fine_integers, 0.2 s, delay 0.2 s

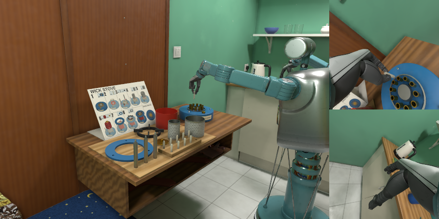R 424 -521 249, 0 0 -100, 88 -48 0, 96, tips 15 -12 123, 21 106 124, 4 106 125. L 709 240 181, 1 0 -100, -100 -1 -1, 1, tips 15 -34 124, 16 -56 125, 6 -44 71. Base. Camera -422 1443 538, 74 -61 -29, -63 -78 2
42407,-52143,24884,26993,16036,36,9600,1503,-1200,12308,2121,10562,12425,404,10632,12533,70867,24036,18132,-22315,22021,-86,86,1489,-3394,12430,1607,-5589,12527,618,-4373,7081,0,0,0

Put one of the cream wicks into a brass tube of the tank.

42376,-52121,24910,26993,16036,52,9600,1500,-1198,12309,2123,10560,12426,403,10630,12534,71243,23736,15987,-22303,21941,-178,0,1503,-3638,12366,1608,-5417,12508,611,-4350,7126,-2,27,1
